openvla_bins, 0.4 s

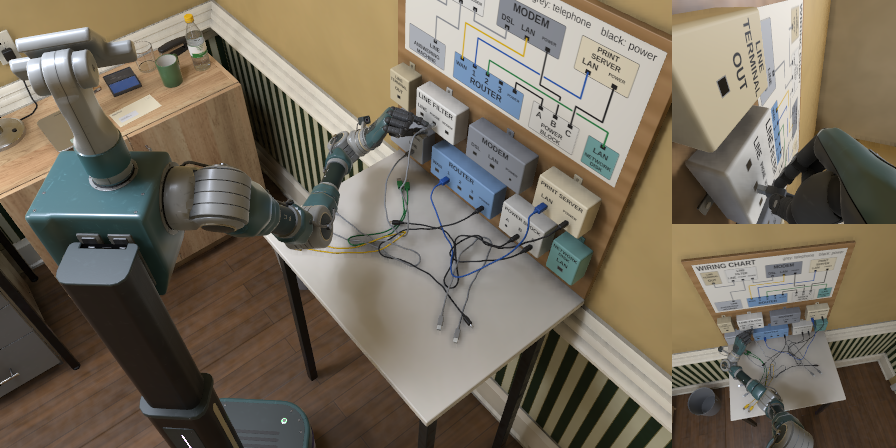R 209 -236 1481, 96 20 -21, -4 -64 -77, 0, tips 14 36 125, 16 56 126, 7 45 63, -10 43 56, -22 42 51. Base. Camera 1248, -8 -64 -76

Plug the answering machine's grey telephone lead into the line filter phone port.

128 128 128 128 128 128 0 128 128 128 128 128 128 128 128 128 128 128 128 128 128 128 128 128 128
